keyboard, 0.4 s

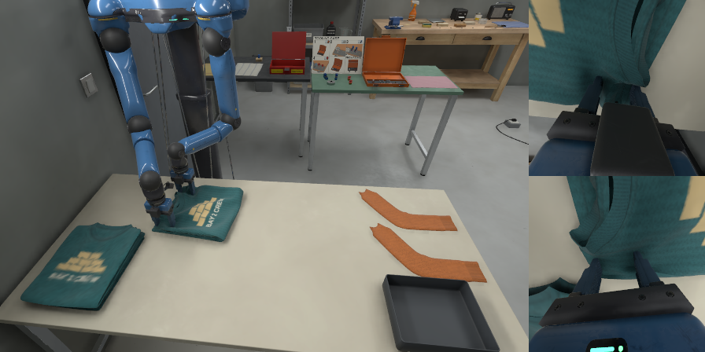R -434 883 825, 0 100 0, 99 0 -15, 57. L -387 885 1024, 0 100 0, -99 0 16, 52. Base. Camera 907, -2 62 79, 100 3 0

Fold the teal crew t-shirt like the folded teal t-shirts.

L> a10 f1 w2 z12
